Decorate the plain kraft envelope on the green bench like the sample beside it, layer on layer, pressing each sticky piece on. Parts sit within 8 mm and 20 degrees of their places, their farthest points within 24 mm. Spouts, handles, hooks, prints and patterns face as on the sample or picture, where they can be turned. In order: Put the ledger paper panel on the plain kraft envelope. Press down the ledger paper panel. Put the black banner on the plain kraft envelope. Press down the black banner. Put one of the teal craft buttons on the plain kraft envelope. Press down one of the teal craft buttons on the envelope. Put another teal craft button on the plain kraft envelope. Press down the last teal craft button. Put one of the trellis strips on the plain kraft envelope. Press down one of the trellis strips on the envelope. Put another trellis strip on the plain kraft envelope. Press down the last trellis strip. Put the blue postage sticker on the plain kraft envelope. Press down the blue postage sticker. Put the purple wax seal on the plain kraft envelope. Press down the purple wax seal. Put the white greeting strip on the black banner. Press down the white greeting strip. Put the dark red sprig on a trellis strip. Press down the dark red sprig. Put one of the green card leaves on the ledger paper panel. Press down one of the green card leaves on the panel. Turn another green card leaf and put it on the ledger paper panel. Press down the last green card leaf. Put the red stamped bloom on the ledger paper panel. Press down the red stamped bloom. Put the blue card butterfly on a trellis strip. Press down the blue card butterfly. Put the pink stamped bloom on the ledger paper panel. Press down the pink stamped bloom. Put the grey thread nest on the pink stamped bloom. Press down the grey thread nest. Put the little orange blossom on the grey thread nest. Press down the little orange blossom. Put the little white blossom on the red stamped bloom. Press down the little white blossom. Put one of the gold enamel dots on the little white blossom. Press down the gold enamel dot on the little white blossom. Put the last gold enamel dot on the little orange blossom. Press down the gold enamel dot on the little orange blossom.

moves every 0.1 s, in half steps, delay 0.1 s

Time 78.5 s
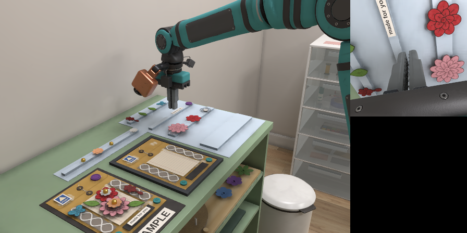C525 R495614518500600499583499444004

R557502624
R552504611
R543506592
R535508574
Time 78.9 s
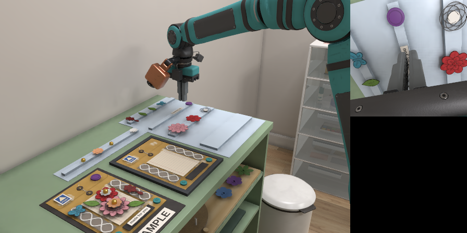C525 R502615534500600499583500444004

R525508551
R518506534
hold
hold
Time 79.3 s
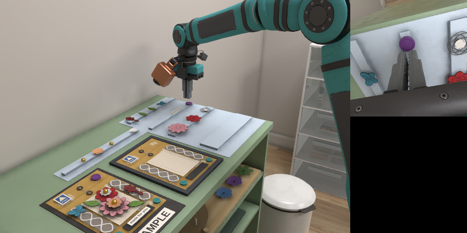C525 R506616543500600499583499444004

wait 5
R500496497
hold
hold
R504506499500500500534
R507518502
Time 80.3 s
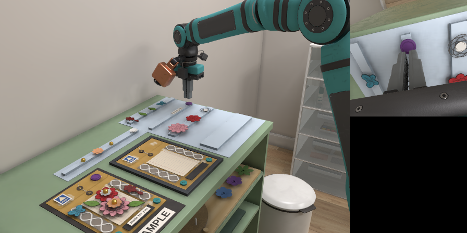C525 R506617543500600500583500444004

R508528504
R506532505
R504526502
R503520500
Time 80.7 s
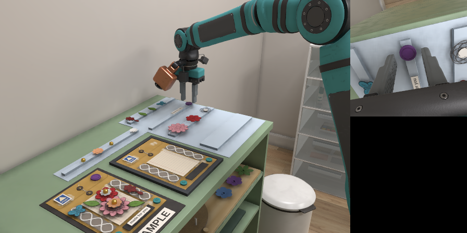C525 R507621544500600499583499444038

hold
hold
hold
hold
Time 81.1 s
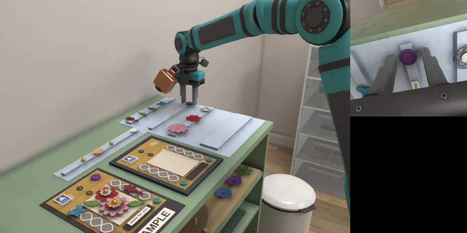C525 R507623544500600499583499444038

R500498497500500500484
hold
hold
hold
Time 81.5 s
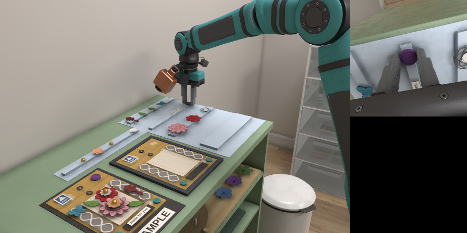C525 R507623544500600499583499444026

R502496499
R500488497501500502495
R499480496
R493468480
R487460462
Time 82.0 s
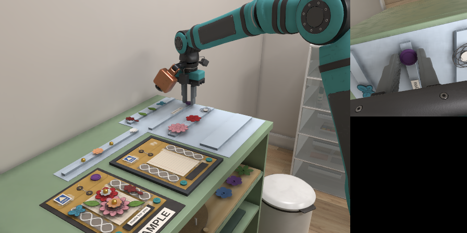C525 R507622544500600500583500444025

R476458433
R465462406
R455470382
R450478365
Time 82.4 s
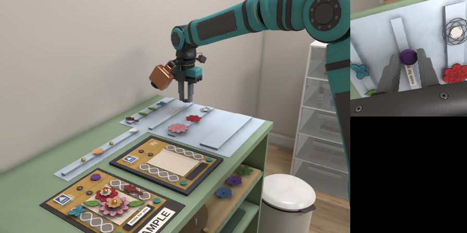C525 R503617534500600500583500444025

R446486356
R445490352
R444494350
R445496349
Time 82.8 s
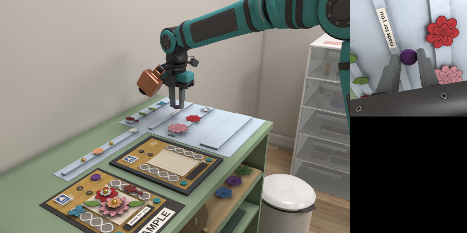C525 R495614513500600500583500444025

R444496350
R445498352
R448500359
R451504370
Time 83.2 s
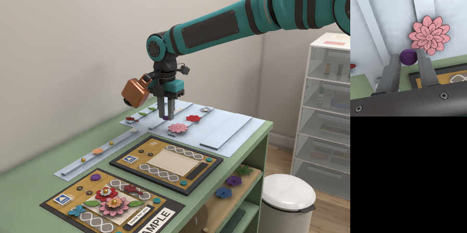C525 R486614491500600500583500444025

R458512386
R465518406
R475526426
R481528444
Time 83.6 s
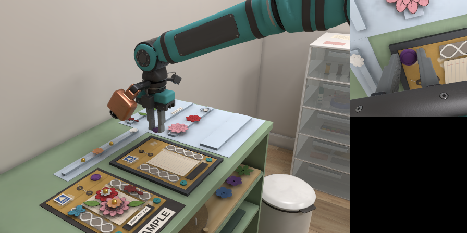C525 R480617474500600500583500444025

R488526464
R493522478
R497520490
R498518494
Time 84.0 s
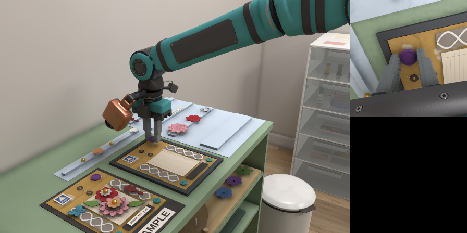C525 R478621469500600500583500444025

R500516497
R500510497
R502506499
hold
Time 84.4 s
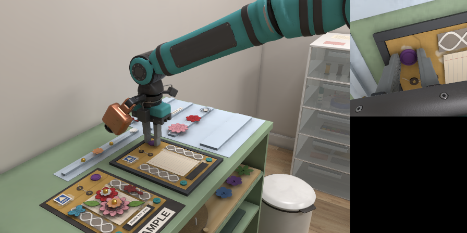C525 R478623468500600500583500444025

hold
hold
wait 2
R502496499500500500510
R502496499500500500505
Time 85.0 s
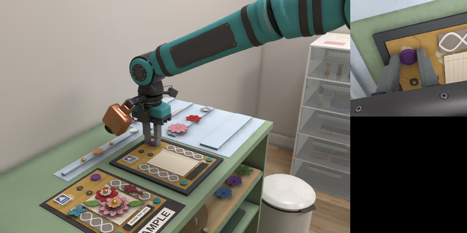C525 R478624468500600500583500444025

hold
R502490499
R502484499
hold
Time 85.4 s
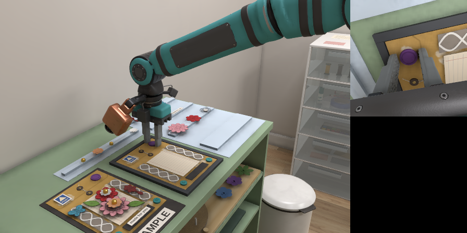C525 R478624468500600500583500444030

hold
hold
hold
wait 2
R500496497500500500477
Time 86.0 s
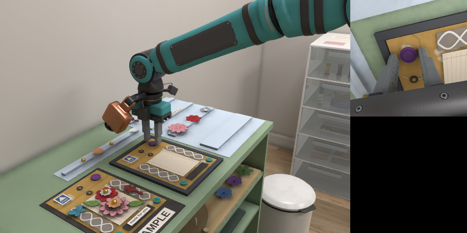C525 R478622468500600500583500444030

hold
hold
hold
R502500499
R502506499
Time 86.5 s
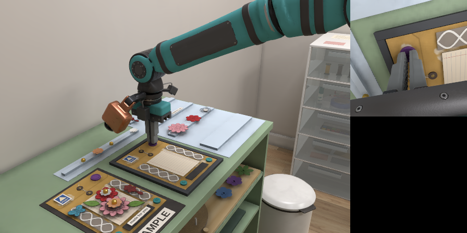C525 R478622468500600500583500444005

R502510499
R500510500
R502508499
hold
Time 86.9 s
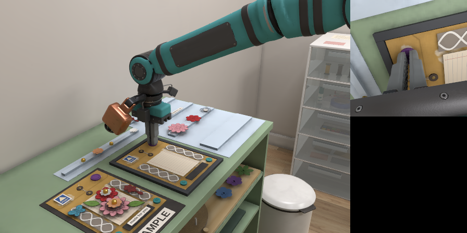C525 R478623468500600500583500444005

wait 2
R502486499
R501466502
R505452514
R511448529
R520458557
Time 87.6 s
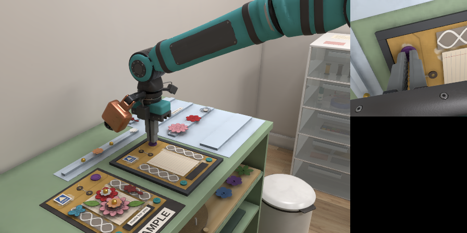C525 R478619469500600500583500444005

R529468586
R536478613
R542486628
R544492637
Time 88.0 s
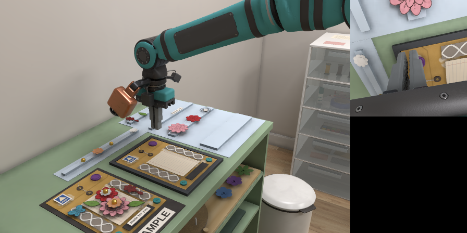C525 R482614482500600499583500444005

R546494640
R546498643
R547500642
R543502632
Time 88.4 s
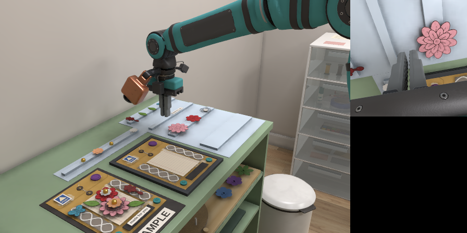C525 R488614500500600499583500444005

R541506619
R532506598
R527508580
R519508556
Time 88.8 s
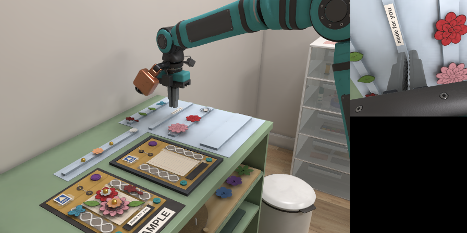C525 R494615520500600499583500444005

R513506538
hold
hold
hold
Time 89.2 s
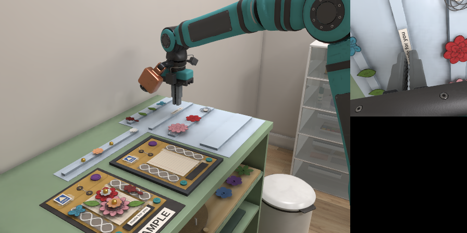C525 R496616527500600499583500444005

hold
hold
R500508497500500500519
R500518497
R499528498
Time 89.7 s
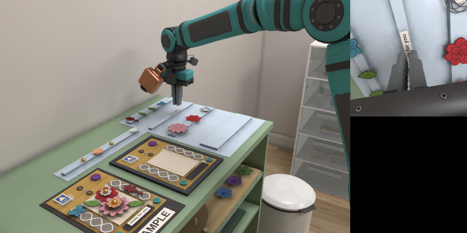C525 R496617528500600500583500444015

R499532498
R500528497
R500520497
hold
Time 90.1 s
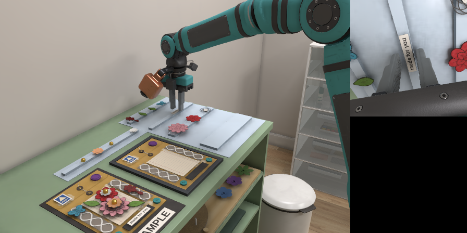C525 R496622528500600499583500444024

hold
hold
hold
R502498499500500500485
hold
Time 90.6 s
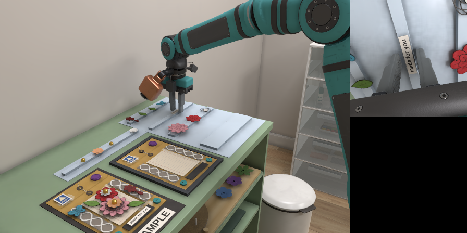C525 R496623528500600500583500444024

hold
hold
R500496497
R500488497500500500496
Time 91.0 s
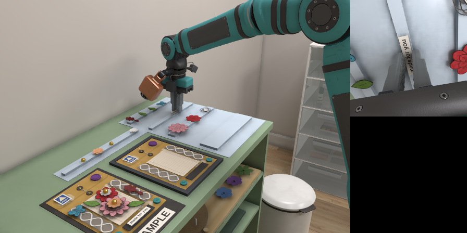C525 R496623528500600499583500444012

R501480494
R503468480
R507460462
R511458434
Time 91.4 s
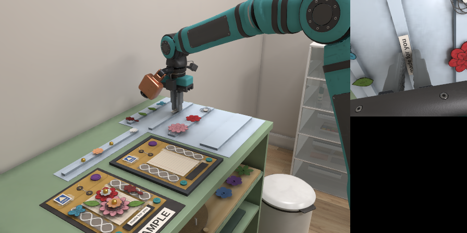C525 R496621527500600499583500444012

R514462408
R516470384
R518478370
R521486360
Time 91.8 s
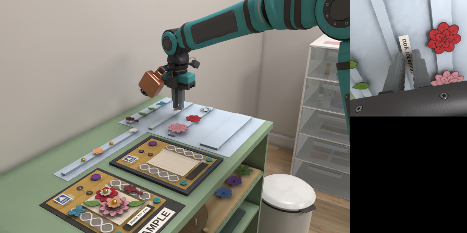C525 R498616516500600500583500444012

R520492356500500500500
R522494355
R522496355
R522496355
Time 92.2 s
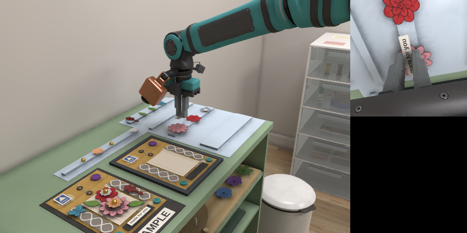C525 R500614495500600500583500444012

R522498355
R521498353
R522498352
R522498352
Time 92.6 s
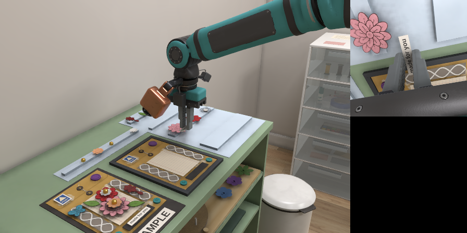C525 R503614473500600500583500444012

R522498355
R521500363
R519504374
R518510393
